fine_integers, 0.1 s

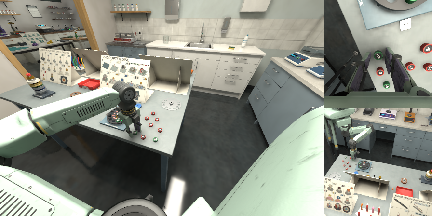R 609 -130 23, 0 0 -100, 36 -93 0, 38. Base. Head -34 40. Camera 226 -48 492, 63 -43 -64, -56 -83 0
60933,-13007,2301,30885,5690,57,3848,0,0,0,-6001,7004

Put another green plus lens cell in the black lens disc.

60945,-13023,2302,30883,5686,66,47,6,6,-1,-5996,7003
